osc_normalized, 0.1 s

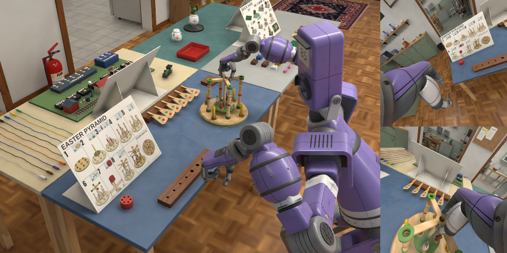R 549 -503 209, 8 17 -98, 96 -29 3, 18, tips 14 20 124, 15 63 125, 6 45 64, -10 42 57. L 383 358 342, 0 0 -100, -100 -4 0, 24, tips 15 -19 124, 15 -75 126, 6 -43 74, -10 -40 66. Base. Camera 195 1227 1167, 24 -78 -58, -96 -29 0

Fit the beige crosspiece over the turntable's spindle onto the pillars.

[0.000, 0.001, -0.015, 0.000, 0.000, 0.000, 0.93, 0.000, 0.000, 0.000, 0.000, 0.000, 0.000, 0.000, 0.000, 0.000, 0.000, 0.000, 0.000, 0.000, 0.000, 0.000, 0.000, 0.000, 0.000, 0.50, 0.000, 0.000, 0.000, 0.000, 0.000, 0.000, 0.000, 0.000, 0.000, 0.000, 0.000, 0.000, 0.000, 0.000, 0.000]
